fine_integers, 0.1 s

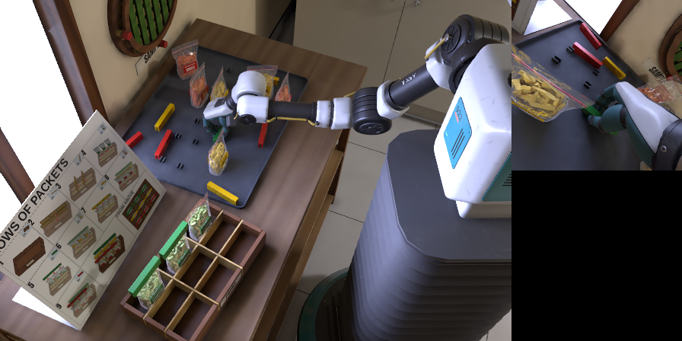R 529 -388 824, -7 3 -100, 94 -33 -7, 8, tips 17 37 125, 22 61 124, 5 58 122, -10 40 66, -21 39 59. Base. Camera 440 611 2044, -1 -58 -82, -100 1 0
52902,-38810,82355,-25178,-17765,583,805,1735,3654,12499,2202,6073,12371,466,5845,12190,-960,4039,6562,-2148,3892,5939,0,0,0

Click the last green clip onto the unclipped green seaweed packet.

52918,-38812,82337,-25182,-17763,589,0,1738,6334,11389,2145,4854,11858,498,4719,11470,-961,4041,6566,-2131,3892,5948,-15,3,-4
